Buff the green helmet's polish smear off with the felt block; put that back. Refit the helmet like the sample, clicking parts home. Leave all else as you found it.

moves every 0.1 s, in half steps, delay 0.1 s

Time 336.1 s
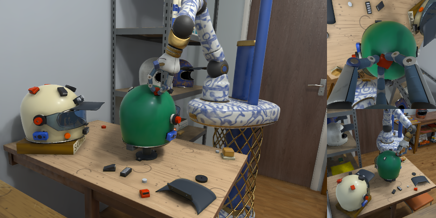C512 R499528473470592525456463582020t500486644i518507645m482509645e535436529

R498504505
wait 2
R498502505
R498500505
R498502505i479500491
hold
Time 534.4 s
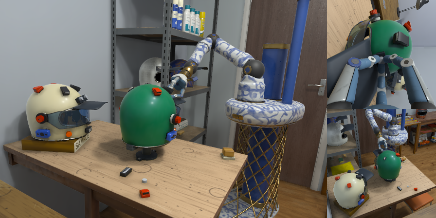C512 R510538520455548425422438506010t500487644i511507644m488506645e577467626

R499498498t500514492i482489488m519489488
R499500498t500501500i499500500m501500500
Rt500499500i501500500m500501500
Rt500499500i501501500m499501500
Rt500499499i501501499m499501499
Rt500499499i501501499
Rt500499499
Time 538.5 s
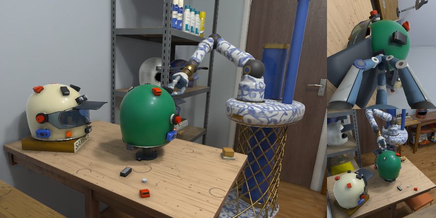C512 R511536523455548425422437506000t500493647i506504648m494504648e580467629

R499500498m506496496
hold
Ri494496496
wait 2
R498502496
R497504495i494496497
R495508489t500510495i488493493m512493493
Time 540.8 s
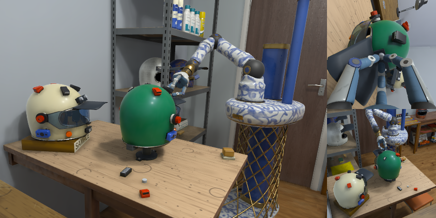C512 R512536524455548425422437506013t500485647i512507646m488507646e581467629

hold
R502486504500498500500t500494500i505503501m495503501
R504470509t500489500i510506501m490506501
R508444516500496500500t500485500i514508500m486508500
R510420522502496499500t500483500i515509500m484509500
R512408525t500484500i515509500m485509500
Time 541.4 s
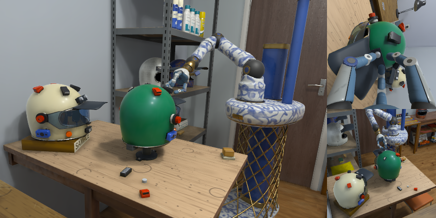C512 R513529526457548424422437505033t500475647i521512647m479512647e586465631

R513412523498502501500
R510432515
R506456508498502501500e526498508
R502480504497502499500e511504508
Re502504504
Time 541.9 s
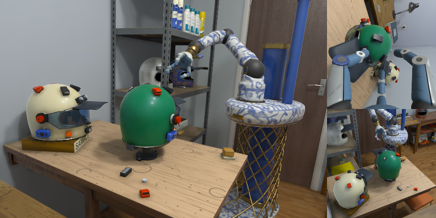C512 R516510531456549425422438505066t500459647i536520647m465521647e600458633

R500500500
hold
hold
B506502494
B515504485
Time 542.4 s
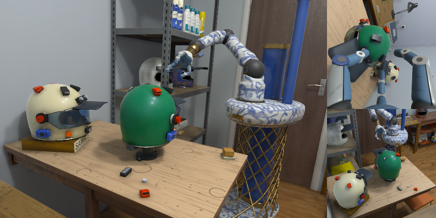C512 R516509531456548424422438506067t500459647i536521647m464521647e600458634

B526507474
B534509466
B540511460
B543511457
B543511457
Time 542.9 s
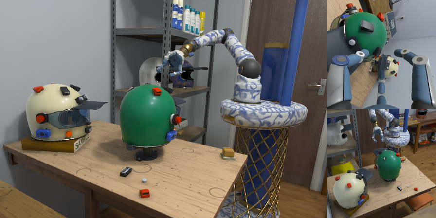C512 R502509531447548430423438515067t500459647i536521647m464521647e597458625

B539510461
B533509467
B524507476
B514504486
hold
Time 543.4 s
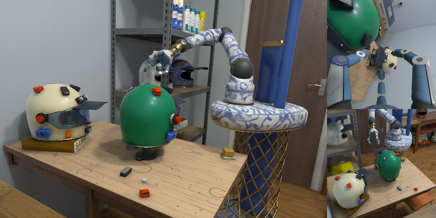C512 R486509533439548437425438524067t500459647i536521647m464521647e592458614

hold
hold
hold
hold
hold
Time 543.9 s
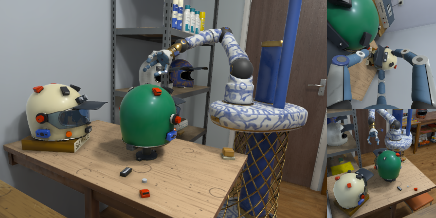C512 R485509534439548437426438524067t500459647i536521647m464521647e591458614

R493494490499502498500
R483486475498504496500
R472474451498506492500
R462466429497510488500
R459464413496512486500
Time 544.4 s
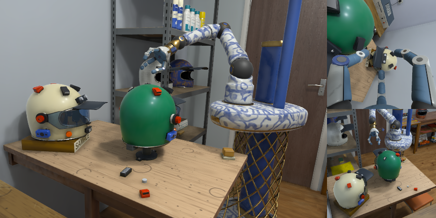C512 R481505526439550439424442528067t500459647i536521647m464521647e587453608

R460468406496514486500
R464480402495516485500
R469490397497516484500
R476500394497518484500
R483510395498520486500
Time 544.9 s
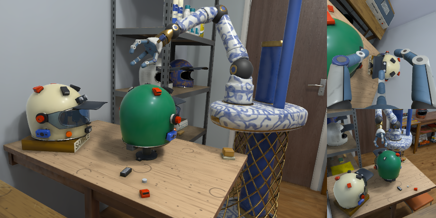C512 R471500500439557444421454540067t500459647i536521647m464521647e573435581

R491518407498518487500
R494522418499516489500
R498526426500516491500
R502530430500516491500
R504534434500516491500
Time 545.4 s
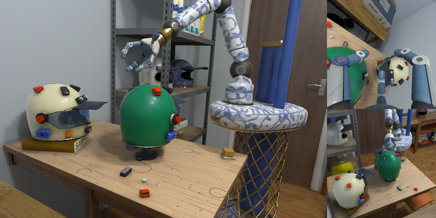C512 R469505476438562452423464553067t500459647i536521647m464521647e568429550

R505538440500516491500
R506544437501516493500
R509550436503516492500
R511558435503520492500
R514570431503522492500
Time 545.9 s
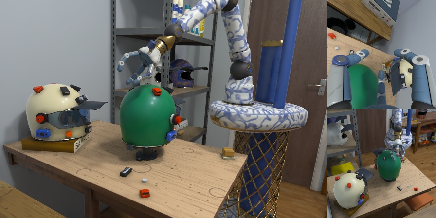C512 R471516459438568461429471564067t500459647i536521647m464521647e568431524

R517580428503524492500
R518586431504526494500
R519590438503528496500
R519594447503528496500
R516602459505528496500e529596402
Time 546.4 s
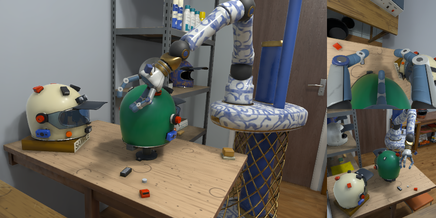C512 R475538442435572477443475578067t500459647i536521647m464521647e575446491

R513606467505530496500
R510606480505532497500
R507608492504532500500
R497606508504534500500
R490604525506534499500
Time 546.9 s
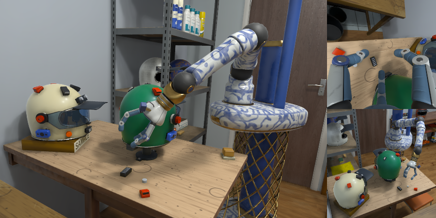C512 R478567436434575499467473590067t500459647i536521647m464521647e582475468

R485594538507532501500
R478582548506530504500
R478564546504524505500
R483540535504516503500
R492518520503510501500
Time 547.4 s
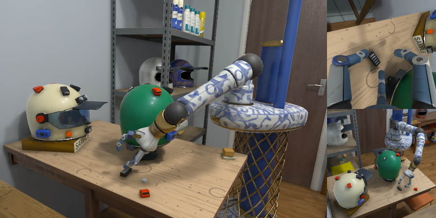C512 R473589447436574520492467594067t500459647i536521647m464521647e579502463

R497506508
hold
hold
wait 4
R498508501
R497518504
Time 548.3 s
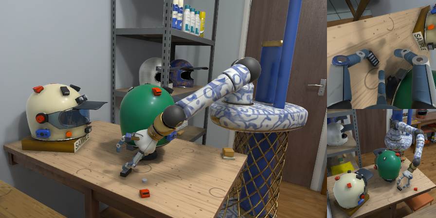C512 R473590449436574523495467594067t500459647i536521647m464521647e578505463

R494532507499502498500
R492540506
R492538506
R495528503
R496516502
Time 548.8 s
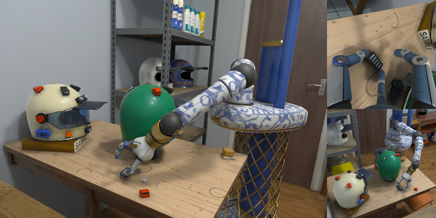C512 R471598450437574523496467594067t500459647i536521647m464521647e575511464

R498508501
hold
hold
R499502503t500505501i495497500m505496500
R498498501t500509501i490494500m509494500
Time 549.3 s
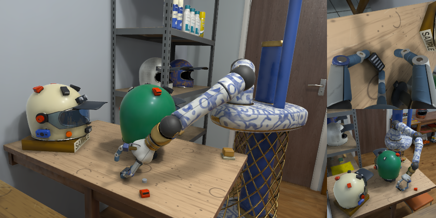C512 R471600450437574522496468595065t500460646i536521647m465521647e574512464

Rt500506499i492496498m507495498
Rt500510496i487493495m514491495
R501498502t500515494i484491493m519486492
Ri487493495m516486493
R502494499t500517495i490494497m516482493
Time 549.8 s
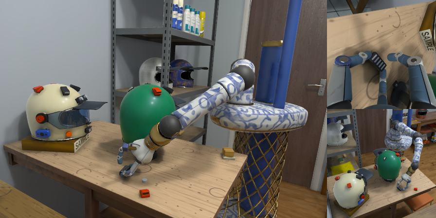C512 R471600450437574523496467594044t500466646i518510642m473522646e574512464

R504488498i496497499
R508470498i498499500m513480494
R512456497
R512456497500502500500m513479493
R510466498
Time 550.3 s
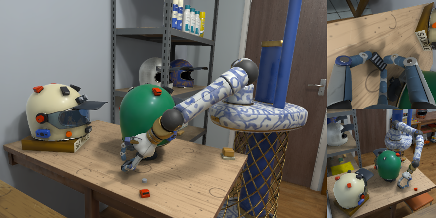C512 R473593449437574523496467594039t500466646i512507640m473522646e576507464

R504480498m513478492
hold
Rm513477492
hold
R500498500498500501500
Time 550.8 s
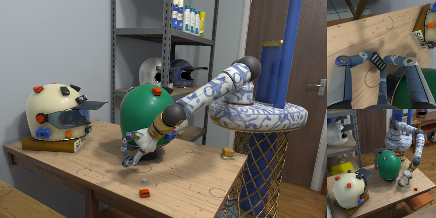C512 R473590449437574523496467594039t500466646i512507640m473521646e578504463

R501486497494500501500
R499470494489502501500m513477493
R497440488479504499500
R494414483471506499500
R498400487464508495500
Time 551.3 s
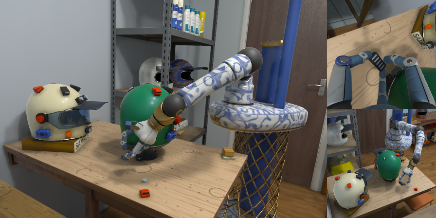C512 R473580447437576516498478598040t500466646i512507640m471520647e578496464

R501394493460510495500
R504392500458510491500
R511392508459510488500
R516392519458512487500
R522396527457512485500
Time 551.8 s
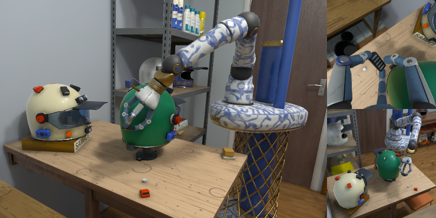C512 R474552446443582491507515599040t500466646i512507640m470520647e576464475

R527402538458512482500
R532406549459512480500
R537416555460512477500m514478492
R541420563462512476500
R545428572466512474500
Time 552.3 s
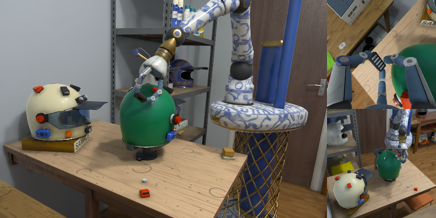C512 R483527457454582466523548585040t500466646i512507640m470520647e575437504

R550436576469512473500
R550446578471512472500
R550452582472512474500
R551460589474512473500
R553466592476512474500
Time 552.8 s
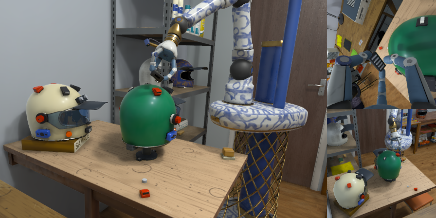C512 R497511477467578447544562565040t500466646i512507640m470520647e584425532

R555474591478512473500
R555480593481510474500
R554486594483512475500
R554492596483512475500
R555500598485512474500
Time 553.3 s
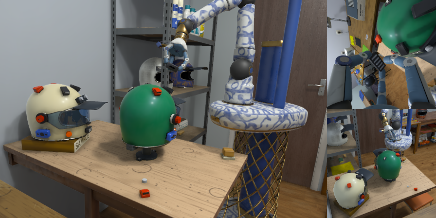C512 R511505502477573436563562547040t500466646i512507640m470520647e597422549

R553506597486512476500
R550516596488514475500
R548522597489516477500
R546532596489516477500
R544542592490516478500
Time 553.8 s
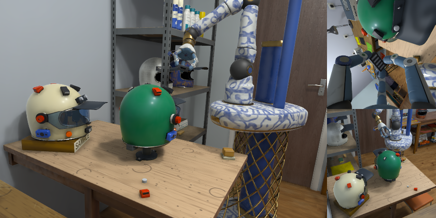C512 R525508527482568429580552529040t500466646i512507640m470520647e604423555

R537554587492518479500
R532564582493520481500
R523578571494520483500
R512590558494520483500
R498600543496522486500
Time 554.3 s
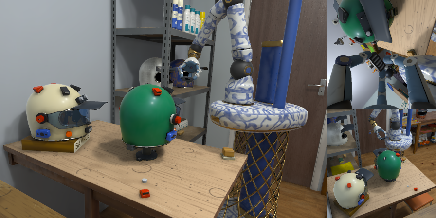C512 R533524548479564426591541510040t500466646i512507640m470520647e581424547

R488604526498522490500
R480602505498520492500
R471602490500518496500e403576511
R463598478501516497500e419574501
R459592469502514499500e431570495
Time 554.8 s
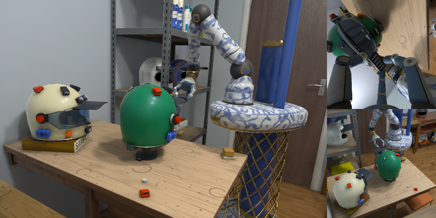C512 R528552550471563428594534492040t500466646i512507640m470520647e544443549

R453588462502514499500e441566488
R451584457503514501500e448564480
R451578453503512501500
R454570451503510501500
R464550462
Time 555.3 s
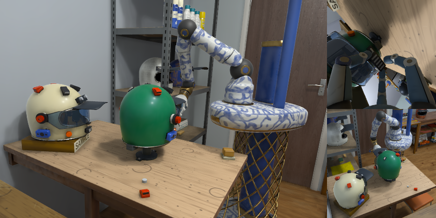C512 R515574539464563432592533482040t500466646i512507640m470519647e528461546

R477530475501504502500
R488512488
hold
hold
hold
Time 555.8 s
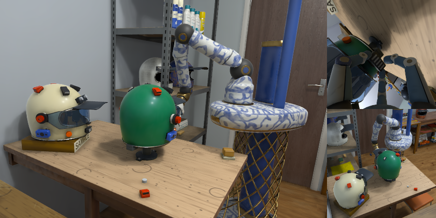C512 R511580535461563433592534479040t500466646i512507640m470520647e525467543

R500500500
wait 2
R498498496501500502500
R494496492502500504500
R490496487503500505500
R486496485503500505500
R489496485
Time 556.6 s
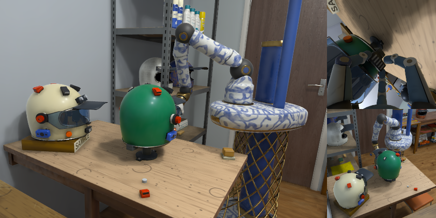C512 R509580533460563434591537480040t500466646i512507640m470520647e526466542

R492498488
R496500491
hold
R496500495t501516495m513477492
hold
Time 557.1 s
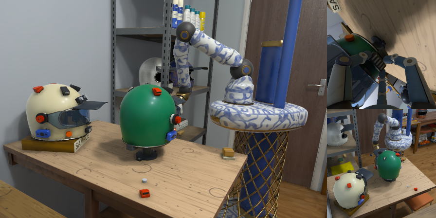C512 R508579531459563434590538480040t500466646i512507640m470520647e526465540

hold
hold
R499500498
hold
R500500496
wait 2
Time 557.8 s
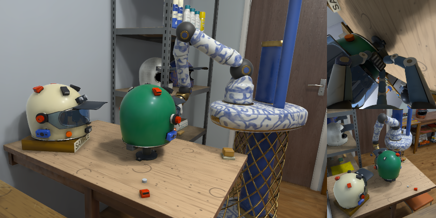C512 R508579531459563434590538480040t500465646i512507640m470520647e526465540

hold
R497498493t501527490i491494494m523472485
R495496489t501534484i483490487m532468477
R493494486t501534484
R491492482t501531485i492496495m529465477
R492492479t501530487i500500503
